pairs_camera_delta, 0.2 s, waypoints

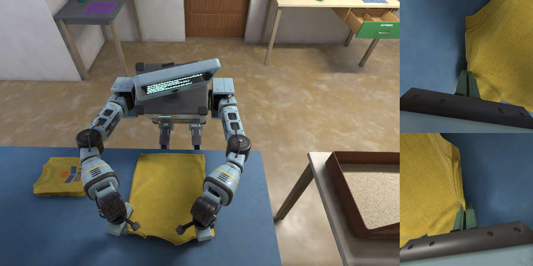R -297 391 939, -1 71 70, -28 68 -68, 3. L -2 404 924, -7 71 70, -23 -70 68, 2. Base. Camera 1000, 0 -65 -76

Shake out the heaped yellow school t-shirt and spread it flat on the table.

R: position x=+0 y=+16 z=+2 rotation rx=-0.3 ry=+0.1 rz=+0.0 grip=-2 | L: position x=+0 y=+22 z=+5 rotation rx=-0.3 ry=+0.0 rz=-0.1 grip=-2 | base forward=+0 left=+0 turn_left=+0.0
